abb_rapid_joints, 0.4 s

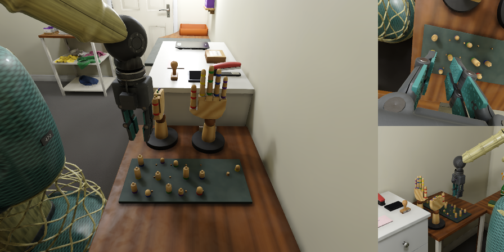R joints 164 20 31 122 -31 -56 140, 553 -101 184, 1 1 -100, 100 -10 1, 27. Torso joints 419. Base. Camera 674 -526 506, 2 81 -58, 100 -1 2
MoveAbsJ [163.5,20.2,30.6,122.5,-30.9,-56.3,140.4], vmax, fine, tool0;
g_MoveTo 27.5;
Set_torso [418.7];
Set_base [0.0,0.0,0.0];

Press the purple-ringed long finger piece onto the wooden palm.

MoveAbsJ [163.5,22.8,21.5,130.4,-37.5,-47.7,142.2], vmax, fine, tool0;
Set_base [-0.1,0.0,0.0];
